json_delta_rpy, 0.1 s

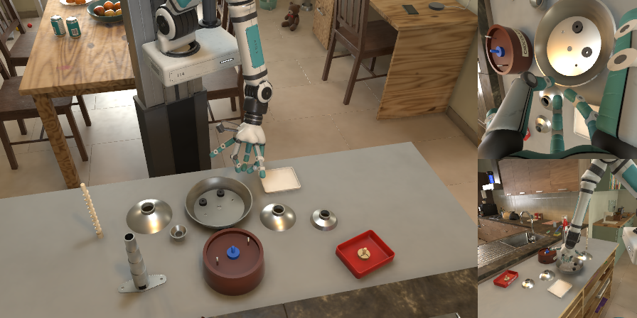R 520 -12 141, 32 -42 -85, -13 87 -48, 25, tips 0 -21 146, 113 -37 129, 12 17 147, -12 17 147, -113 -37 129. Base. Camera 1384 -542 1096, -64 38 -67, 51 86 0

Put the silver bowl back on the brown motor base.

{"arm": {"position": {"x": -20.9, "y": 3.7, "z": -8.6}, "rotation": {"roll": -4.3, "pitch": 1.8, "yaw": 5.1}}}
